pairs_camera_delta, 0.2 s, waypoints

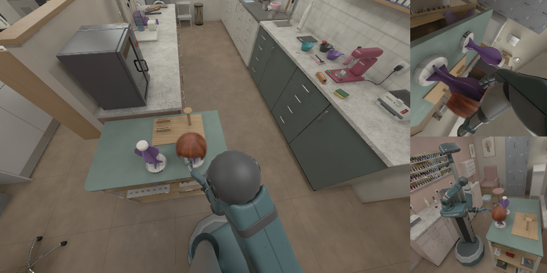R -19 137 725, 16 -66 74, -99 -15 9, 96, tips 15 -12 123, 21 106 124, 4 106 126. Base. Head 63 57. Camera 891, 0 -54 -84

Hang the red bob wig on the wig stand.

position x=+1 y=+3 z=+5 grip=-2 thumb thumb_x=+0 thumb_y=+10 thumb_z=+2 index index_x=+0 index_y=-8 index_z=+2 middle middle_x=+0 middle_y=-6 middle_z=+0 | base forward=+0 left=+0 turn_left=+0.0
